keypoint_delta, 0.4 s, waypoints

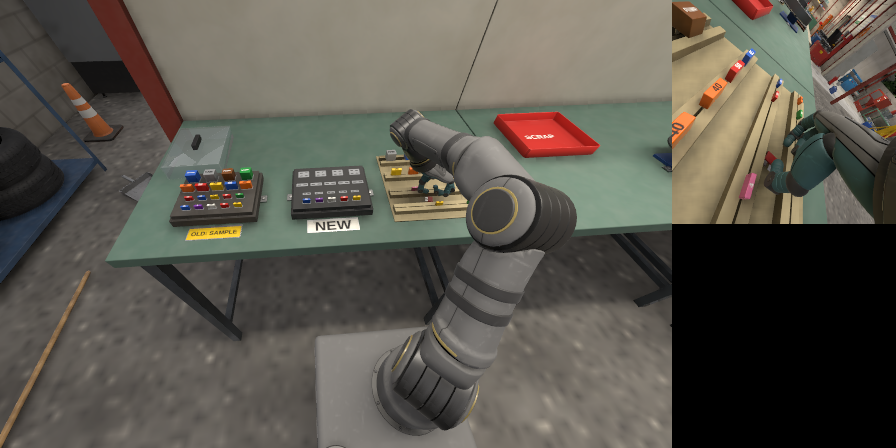R 262 485 485, 0 100 0, 97 0 -23, 13, tips 14 22 90, 14 57 91, 6 37 63. Base. Camera 505, 0 78 62, 100 0 0

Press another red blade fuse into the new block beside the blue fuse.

R500507500504499498495499500t500501500i500500500m500500500 B500500500
